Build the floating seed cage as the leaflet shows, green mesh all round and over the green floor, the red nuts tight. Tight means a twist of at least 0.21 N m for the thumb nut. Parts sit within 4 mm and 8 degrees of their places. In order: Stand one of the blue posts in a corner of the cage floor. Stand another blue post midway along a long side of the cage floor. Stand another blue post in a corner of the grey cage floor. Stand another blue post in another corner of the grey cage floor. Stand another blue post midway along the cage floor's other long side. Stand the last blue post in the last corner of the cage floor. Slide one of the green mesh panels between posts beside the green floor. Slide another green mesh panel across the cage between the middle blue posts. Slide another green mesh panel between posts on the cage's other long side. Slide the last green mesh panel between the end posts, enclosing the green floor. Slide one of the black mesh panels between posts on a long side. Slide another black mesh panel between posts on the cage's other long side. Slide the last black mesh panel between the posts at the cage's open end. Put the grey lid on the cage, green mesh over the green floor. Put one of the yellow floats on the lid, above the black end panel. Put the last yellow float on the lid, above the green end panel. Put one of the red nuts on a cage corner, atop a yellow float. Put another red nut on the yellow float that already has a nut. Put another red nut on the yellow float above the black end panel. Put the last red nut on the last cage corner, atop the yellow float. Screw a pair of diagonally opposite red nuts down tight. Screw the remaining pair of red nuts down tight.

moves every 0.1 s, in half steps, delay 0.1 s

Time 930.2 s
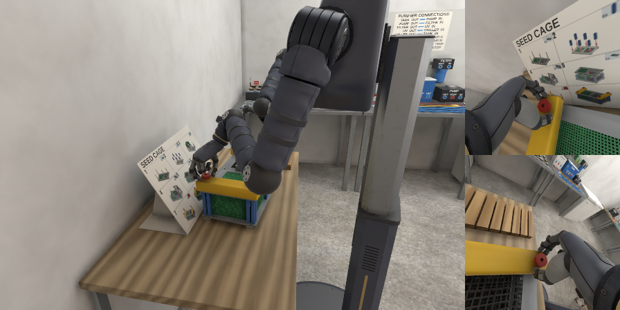C524 R540619539500600500566500575036t515521624i524573625m506573625r490540566l479539560e556532578 L470618475500600501593500536038t515480624i524427625m507427625r490460566l478461559e514585407

R501498497502500499500 L504500498
hold
hold
hold
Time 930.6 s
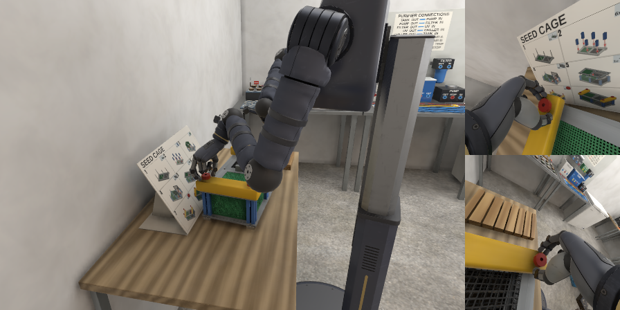C524 R540618539500600500563499578036t515521624i524573625m506573625r490540566l479539560e556532578 L471618475500600500591500541038t515480624i524427625m507427625r490460566l478461559e515585408

Rt500505500i500496500m500495500 Lt500495500i500505500m500504500
hold
Ri500496500m500495500 Li500505500m500504500
Rt500501500i500496500m500495500 Lt500496500i500505500m500504500
